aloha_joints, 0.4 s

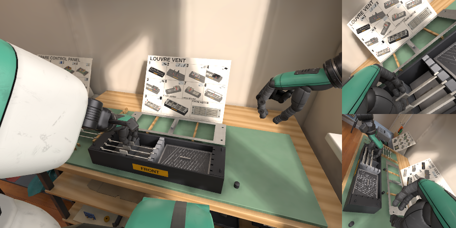R joints 108 93 -64 95 129 -88 -44, 427 -403 262, 11 15 -98, 54 82 19, 15, tips 15 32 124, 23 61 125, 6 62 125, -10 41 66, -21 39 60. L joints 121 32 -102 124 58 -75 88, 479 -5 96, 11 -1 -99, -98 18 -11, 9, tips 15 -36 123, 24 -60 125, 6 -60 126, -10 -41 60, -22 -40 54. Torso joints 179. Base. Camera 24 -216 499, 84 12 -52, 14 -99 -1
[2.112, 0.563, -1.781, 2.157, 1.014, -1.315, 1.537, 0.09, 0.015, -0.036, 0.123, 0.024, -0.060, 0.125, 0.006, -0.060, 0.126, -0.010, -0.041, 0.060, -0.022, -0.040, 0.054, 1.876, 1.619, -1.120, 1.665, 2.255, -1.539, -0.765, 0.15, 0.015, 0.032, 0.124, 0.023, 0.061, 0.125, 0.006, 0.062, 0.125, -0.010, 0.041, 0.066, -0.021, 0.039, 0.060, 0.179, 0.000, 0.000, 0.000]

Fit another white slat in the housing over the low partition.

[2.140, 0.595, -1.741, 2.145, 1.075, -1.323, 1.476, 0.14, 0.015, -0.031, 0.125, 0.024, -0.060, 0.125, 0.006, -0.060, 0.125, -0.010, -0.039, 0.065, -0.021, -0.039, 0.059, 1.876, 1.618, -1.120, 1.666, 2.255, -1.539, -0.764, 0.16, 0.015, 0.031, 0.124, 0.023, 0.061, 0.125, 0.006, 0.062, 0.125, -0.010, 0.041, 0.066, -0.022, 0.039, 0.059, 0.179, 0.000, 0.000, 0.000]
